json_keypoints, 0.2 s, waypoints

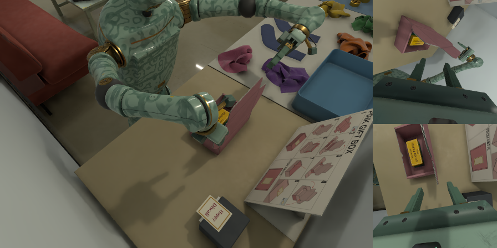R 665 -241 1027, -1 36 -93, 100 1 -1, 60. L 661 134 1058, -13 -87 -47, 33 -49 81, 45. Base. Camera 847 -545 1597, -39 41 -82, 76 65 -3
{"right": {"points": [666.2, -284.4, 1139.1, 624.9, -241.6, 1027.5, 704.4, -241.2, 1026.6]}, "left": {"points": [677.4, 238.6, 1114.6, 672.2, 118.1, 1084.0, 650.4, 150.2, 1031.3]}, "base": [0.0, 0.0, 0.000]}

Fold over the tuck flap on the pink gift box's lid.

{"right": {"points": [670.6, -282.8, 1139.7, 631.5, -237.6, 1028.9, 708.0, -237.8, 1028.2]}, "left": {"points": [682.8, 231.6, 1097.0, 685.7, 108.4, 1079.9, 643.3, 131.0, 1035.4]}}
